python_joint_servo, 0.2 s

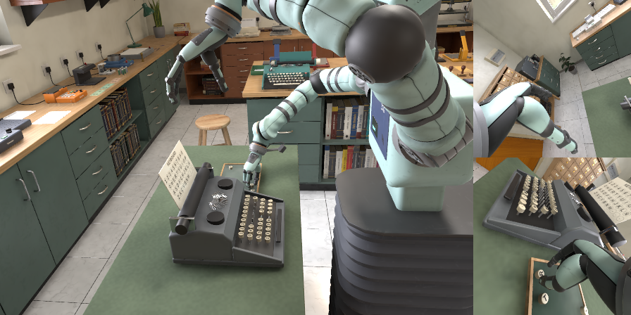R joints 42 69 -66 102 92 -35 -11, 435 -248 42, 0 0 -100, 58 82 0, 11, tips 12 23 104, 13 56 106, 5 37 62. L joints 138 72 -99 97 134 -115 115, 469 239 545, 0 0 -100, -87 -50 0, 81, tips 13 10 103, 18 -89 104, 3 -90 105. Torso joints 321. Base. Camera 306 888 746, 14 -88 -46, -99 -12 -7
right.servo_j([0.735, 1.210, -1.154, 1.783, 1.601, -0.612, -0.192])
right.gripper.move(0.011)
right.move_thumb(0.012, 0.023, 0.104)
right.move_index(0.013, 0.056, 0.106)
right.move_middle(0.005, 0.037, 0.062)
left.servo_j([2.408, 1.253, -1.725, 1.699, 2.332, -2.003, 2.007])
left.gripper.move(0.081)
left.move_thumb(0.013, 0.010, 0.103)
left.move_index(0.018, -0.089, 0.104)
left.move_middle(0.003, -0.090, 0.105)
torso.move(0.321)
base.move(0.000, 0.000, 0.000)

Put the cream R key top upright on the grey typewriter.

right.servo_j([0.736, 1.207, -1.155, 1.779, 1.601, -0.613, -0.194])
right.move_index(0.013, 0.057, 0.105)
right.move_middle(0.005, 0.036, 0.062)
